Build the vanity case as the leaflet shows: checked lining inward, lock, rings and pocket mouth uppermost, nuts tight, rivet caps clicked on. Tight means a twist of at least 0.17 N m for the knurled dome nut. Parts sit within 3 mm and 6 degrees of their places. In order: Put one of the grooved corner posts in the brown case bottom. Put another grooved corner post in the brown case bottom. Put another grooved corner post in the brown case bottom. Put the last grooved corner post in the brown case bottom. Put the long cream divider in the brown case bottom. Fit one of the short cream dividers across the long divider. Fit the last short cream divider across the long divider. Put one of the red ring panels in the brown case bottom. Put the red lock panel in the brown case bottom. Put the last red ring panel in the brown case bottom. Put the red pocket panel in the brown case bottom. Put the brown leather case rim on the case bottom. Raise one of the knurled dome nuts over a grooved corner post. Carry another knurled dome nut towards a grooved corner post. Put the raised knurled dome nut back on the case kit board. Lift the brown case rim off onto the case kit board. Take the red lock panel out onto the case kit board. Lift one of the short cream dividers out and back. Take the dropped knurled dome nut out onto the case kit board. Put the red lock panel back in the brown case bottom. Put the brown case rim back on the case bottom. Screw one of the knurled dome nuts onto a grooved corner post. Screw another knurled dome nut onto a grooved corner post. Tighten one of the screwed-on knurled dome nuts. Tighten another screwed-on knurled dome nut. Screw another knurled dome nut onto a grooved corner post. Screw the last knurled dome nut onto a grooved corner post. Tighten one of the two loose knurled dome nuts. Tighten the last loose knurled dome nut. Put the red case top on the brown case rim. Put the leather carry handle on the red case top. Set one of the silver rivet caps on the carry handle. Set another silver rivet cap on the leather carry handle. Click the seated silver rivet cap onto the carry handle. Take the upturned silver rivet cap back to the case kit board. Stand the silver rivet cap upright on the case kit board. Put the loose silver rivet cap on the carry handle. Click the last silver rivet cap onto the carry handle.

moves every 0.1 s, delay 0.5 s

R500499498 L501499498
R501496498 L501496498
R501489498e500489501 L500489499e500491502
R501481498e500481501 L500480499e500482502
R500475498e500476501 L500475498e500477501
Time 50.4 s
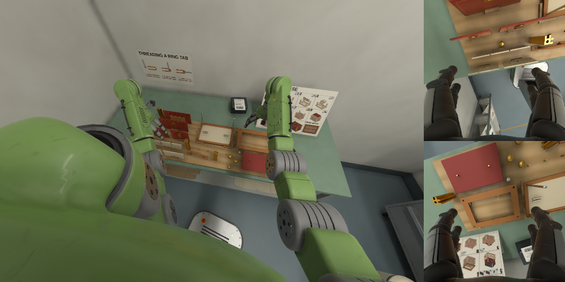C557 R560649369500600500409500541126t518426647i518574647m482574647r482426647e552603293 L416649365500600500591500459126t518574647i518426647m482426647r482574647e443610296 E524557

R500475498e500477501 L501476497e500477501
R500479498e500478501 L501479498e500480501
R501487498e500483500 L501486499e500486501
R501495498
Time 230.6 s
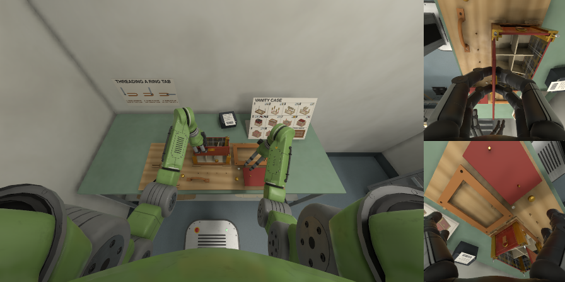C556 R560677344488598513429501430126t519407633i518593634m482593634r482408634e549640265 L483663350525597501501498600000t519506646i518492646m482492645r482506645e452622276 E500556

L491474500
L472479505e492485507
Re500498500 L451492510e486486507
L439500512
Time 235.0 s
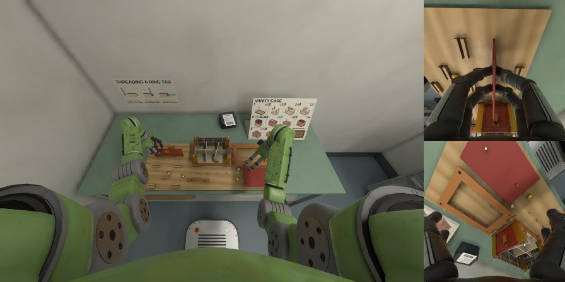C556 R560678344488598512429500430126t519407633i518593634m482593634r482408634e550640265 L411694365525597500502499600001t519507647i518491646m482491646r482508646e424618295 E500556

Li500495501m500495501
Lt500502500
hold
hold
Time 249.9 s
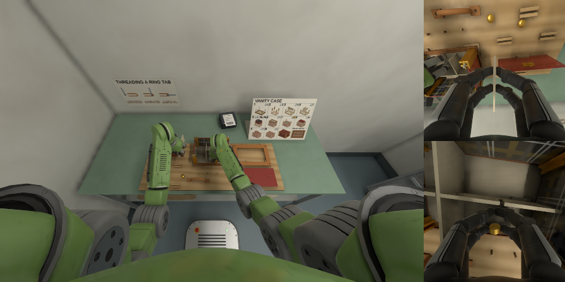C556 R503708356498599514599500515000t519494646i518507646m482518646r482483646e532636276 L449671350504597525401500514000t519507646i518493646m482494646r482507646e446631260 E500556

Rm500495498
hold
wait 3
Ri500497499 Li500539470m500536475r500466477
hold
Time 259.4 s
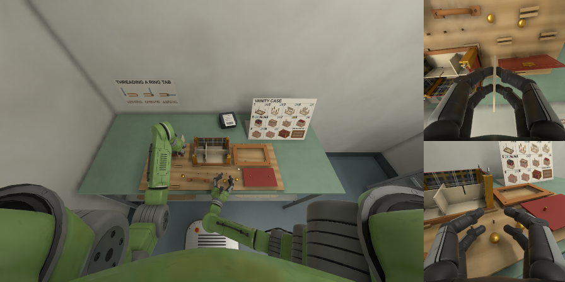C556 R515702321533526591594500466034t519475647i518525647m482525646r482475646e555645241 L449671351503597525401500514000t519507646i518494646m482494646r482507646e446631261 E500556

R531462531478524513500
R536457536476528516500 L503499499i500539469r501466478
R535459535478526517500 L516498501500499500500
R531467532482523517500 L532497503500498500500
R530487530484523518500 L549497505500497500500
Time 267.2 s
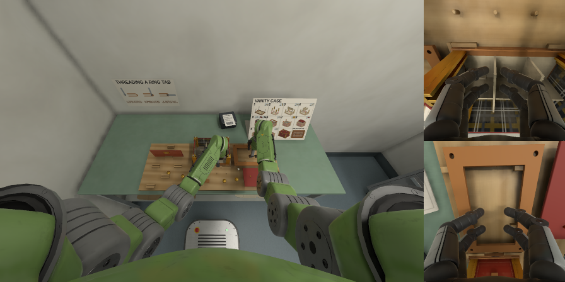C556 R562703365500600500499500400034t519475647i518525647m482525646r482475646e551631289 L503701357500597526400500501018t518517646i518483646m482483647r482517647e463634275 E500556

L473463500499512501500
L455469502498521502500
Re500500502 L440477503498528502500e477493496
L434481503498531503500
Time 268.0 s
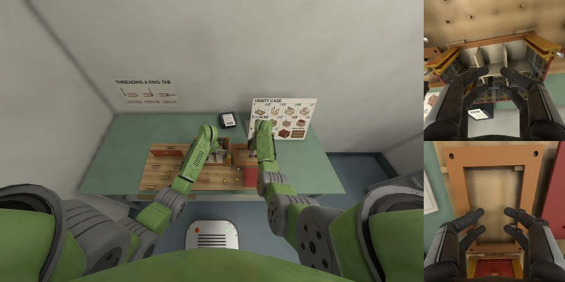C556 R562703365500600500499500400034t519475647i518525647m482525646r482475646e550631289 L486681358506597523405499530018t518517646i518482646m482482647r482517647e455632272 E500556

L432507503500532504500
L432509503500532504500
L433509503501532504500
L436508503502530504500
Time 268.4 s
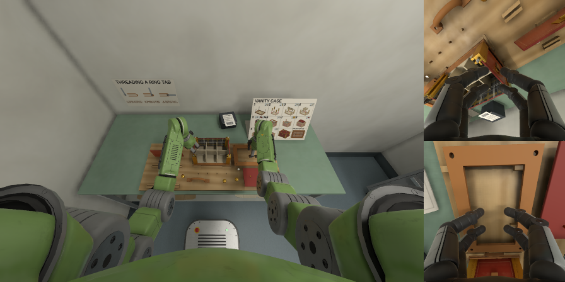C556 R562703365500600500499500400034t519475647i518525647m482525646r482475646e551631289 L458677360512598518429496570018t518517646i518482646m482482647r482517647e447629272 E500556

L443507502502527503500
L459508501501520503500
L475508500501512502500
L489505499
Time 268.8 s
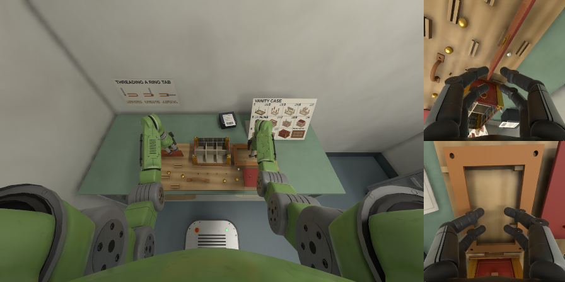C556 R562703365500600500499500400034t519475647i518525647m482525646r482475646e551631289 L430681362514598512469493595018t518517646i518482646m482482647r482517647e438625279 E500556

L497501499501501501500
hold
hold
hold
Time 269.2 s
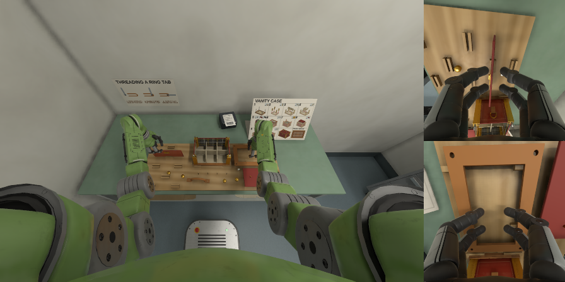C556 R562703365500600500499500400034t519475647i518525647m482525646r482475646e551632289 L412685362515598509499491600018t518517646i518482646m482482647r482517647e430622284 E500556

hold
L501499499
hold
L501499499
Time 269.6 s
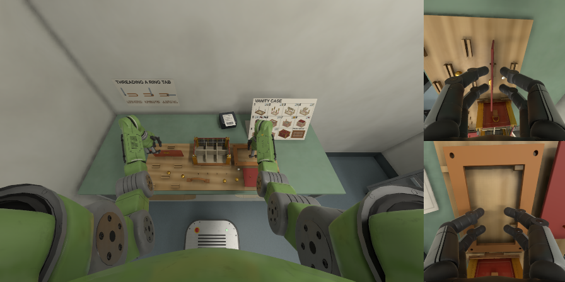C556 R562703365500600500499500400034t519475647i518525647m482525646r482475646e551632289 L411685363514598510500490600018t518517646i518482646m482482647r482517647e430622284 E500556

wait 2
L501507498
L502514498500501501500
L501518498
L500517499
L500514498
L500510498
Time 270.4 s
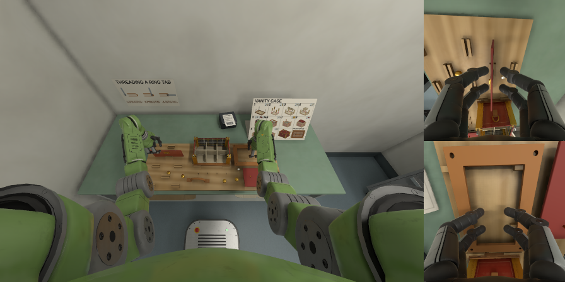C556 R562703365500600500499500400034t519475647i518525647m482525646r482475646e551632289 L411685363514598510500490600018t518517646i518482646m482482647r482517647e430623284 E500556

L500504499
hold
hold
Lt500498501i500502500m500504500r500497500
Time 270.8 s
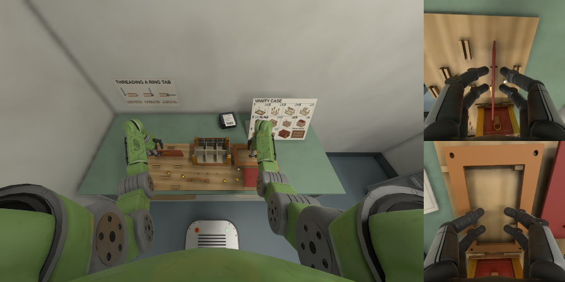C556 R562703365500600500499500400034t519475647i518525647m482525646r482475646e551632289 L411693362514599509501491600018t518517646i518482646m482482647r482517647e430624284 E500556

Lt500496501i500505500m500506500r500495500
Lr500495500
Lt500494500i500505500m500506500r500495500
Lt500494500i500505500m500506500r500495500
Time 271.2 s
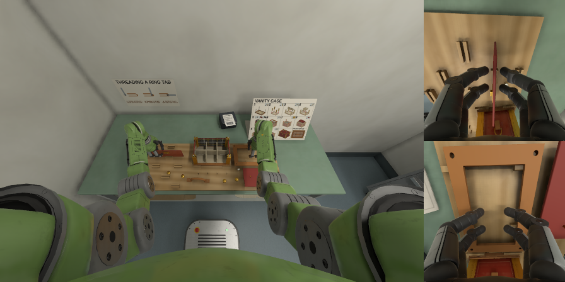C556 R562703365500600500499500400034t519475647i518525647m482525646r482475646e551632289 L411695362514599509501491600018t518517646i518482646m482482647r482517647e430625284 E500556

Lt500494500i500505500m500506500r500495500
Lt500494500i500505500m500506500r500495500
Lt500499499i500505500m500501499r500494500
Lt500493496i500508496m500510495r500491496
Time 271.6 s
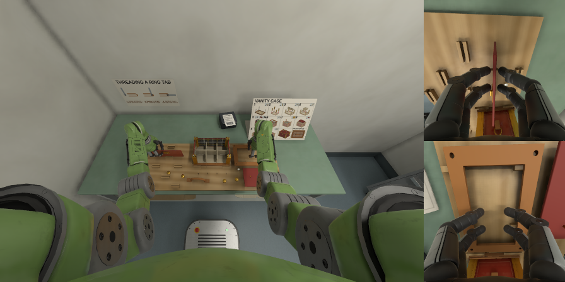C556 R562703365500600500499500400034t519475647i518525647m482525646r482475646e551632289 L411695362514599509501490600010t518513647i518487647m482488647r482513647e430625284 E500556

Lt500483490i500523487m500525485r500477487
Lt500474484i500534476m500537475r500466476
Lt500473483i500537474m500539472r500464473
L500499499i500536475m500538473r500464474
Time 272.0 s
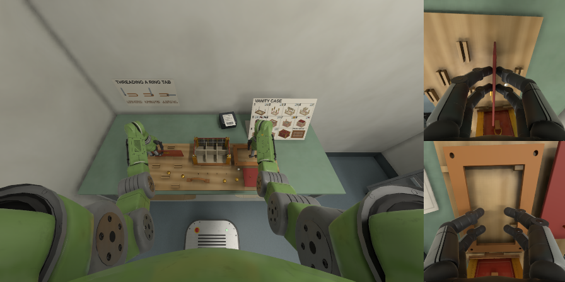C556 R562703365500600500499500400034t519475647i518525647m482525646r482475646e551632289 L411695362514599509501490600002t518508648i518490647m482491648r482509648e430625284 E500556

Lt500474484r500465475
hold
hold
L501499501497500500500
L501498504495500500500
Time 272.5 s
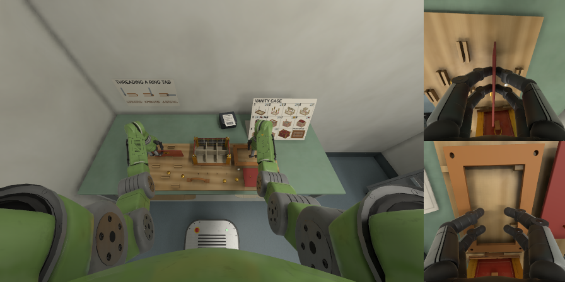C556 R562703365500600500499500400034t519475647i518525647m482525646r482475646e551632289 L411695362514599509501490600000t518506646i518492646m482492646r482507646e430625284 E500556

L500498505493500500500
L500497504493500500500
L501490503
L501482500
L503472498
L507464496
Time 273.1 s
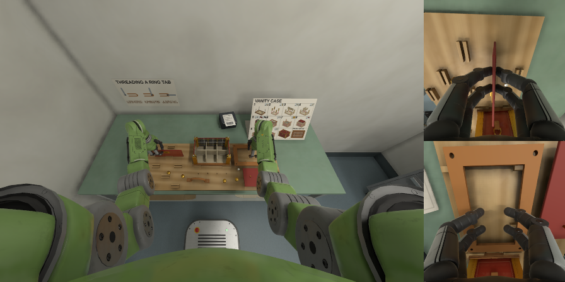C556 R562703365500600500499500400034t519475647i518525647m482525646r482475646e551632289 L411695363514599504501495600000t518506646i518492646m482492646r482507646e429622290 E500556

L519456494
Re500500502 L531452493e513486493
L538452492
L538456492
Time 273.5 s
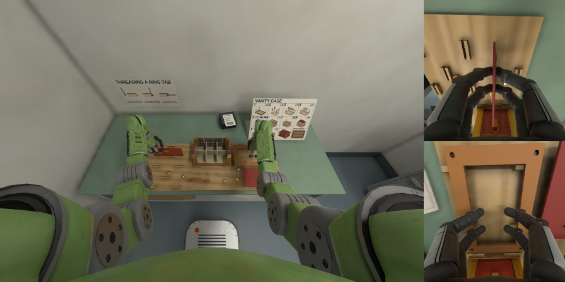C556 R562703365500600500499500400034t519475647i518525647m482525646r482475646e551632288 L411692364513599499501500600000t518506646i518492646m482492646r482507646e429619291 E500556

L535468492
L535480492
L545489490
L556492488
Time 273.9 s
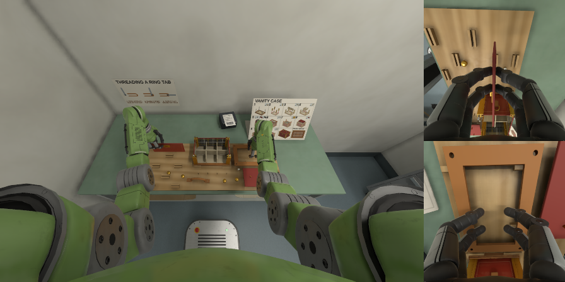C556 R562703365500600500499500400034t519475647i518525647m482525646r482475646e551632289 L421671362513599501501499600000t518506646i518492646m482492646r482507646e435614287 E500556

L562493486
L563493486
L563494486499500499500
L561495487
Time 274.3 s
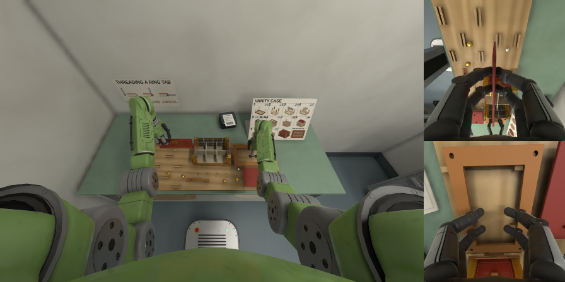C556 R562703365500600500499500400034t519475647i518525647m482525646r482475646e551632289 L436659359513599501500499600000t518506646i518492646m482492646r482507646e441613283 E500556

L553505488
L542515490
L523520494
L507520497t500475485m500538474
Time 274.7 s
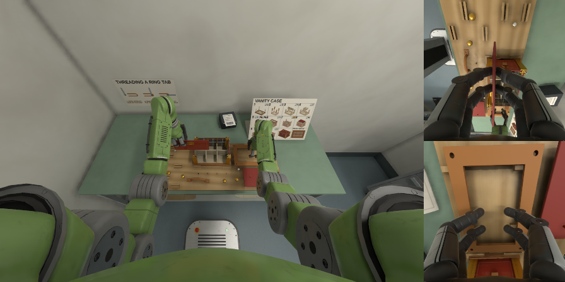C556 R562703365500600500499500400034t519475647i518525647m482525646r482475646e551632289 L462657354513599500501500600000t518506646i518492646m482492646r482507646e449614279 E500556

L499513499
hold
hold
hold
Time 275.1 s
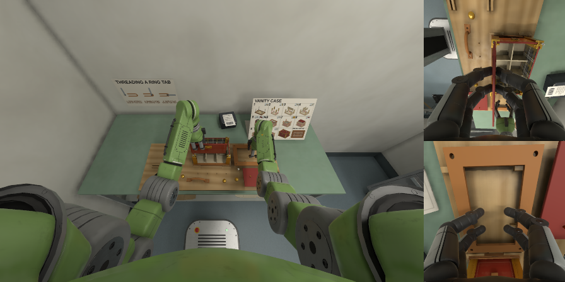C556 R562703365500600500499500400034t519475647i518525647m482525646r482475646e550632289 L481659350513599499501501600000t518506646i518492646m482492646r482507646e454617278 E500556

hold
hold
L499500498
hold
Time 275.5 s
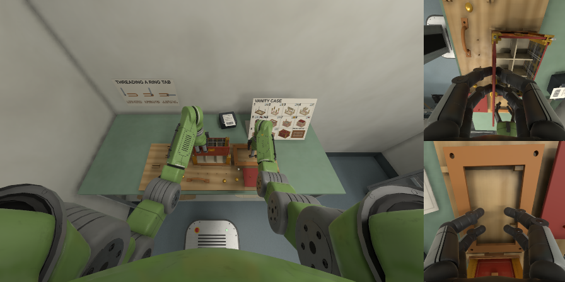C556 R562703365500600500499500400034t519475647i518525647m482525646r482475646e551632289 L484665350513599499501501600000t518506646i518492646m482492646r482507646e455620277 E500556

hold
L499499499
hold
L499499499
hold
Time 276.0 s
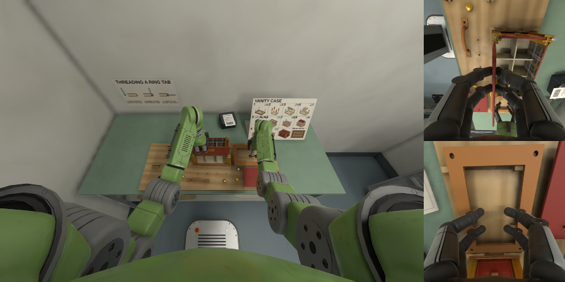C556 R562703365500600500499500400034t519475647i518525647m482525646r482475646e551632289 L483665350514599499501501600000t518506646i518492646m482492646r482507646e455620277 E500556

hold
L499501499500501500500i500536474r500464474
L499503499
L499504499
L499503499
L500503499
L500504499
L500503499
